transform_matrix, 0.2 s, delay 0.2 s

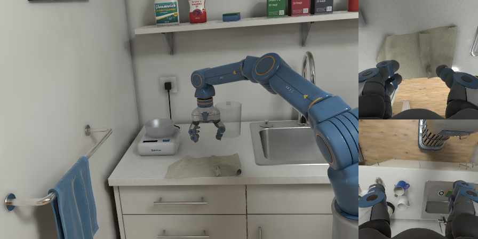R 357 -220 1279, 0 0 -100, 0 100 0, 115, tips 0 -72 116, 15 70 117, -15 70 117. L 532 529 1030, 0 0 -100, 0 -100 0, 63, tips 0 43 116, 15 -42 117, -15 -43 118. Camera -790 423 1514, 94 15 -30, 13 -99 -8
right matrix: -1.000 0.000 -0.001 0.357 0.000 1.000 0.000 -0.220 0.001 0.000 -1.000 1.279; gripper: 0.115; thumb: 0.000 -0.072 0.116; index: 0.015 0.070 0.117; middle: -0.015 0.070 0.117
left matrix: 1.000 0.000 0.000 0.532 0.000 -1.000 0.000 0.529 0.000 0.000 -1.000 1.030; gripper: 0.063; thumb: 0.000 0.043 0.116; index: 0.015 -0.042 0.117; middle: -0.015 -0.043 0.118

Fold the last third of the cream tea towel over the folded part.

right matrix: -1.000 0.000 0.000 0.357 0.000 1.000 0.000 -0.221 0.000 0.000 -1.000 1.279
left matrix: 1.000 0.006 0.000 0.532 0.006 -1.000 0.000 0.526 0.000 0.000 -1.000 1.028; gripper: 0.049; thumb: 0.000 0.033 0.116; index: 0.015 -0.033 0.117; middle: -0.015 -0.033 0.117
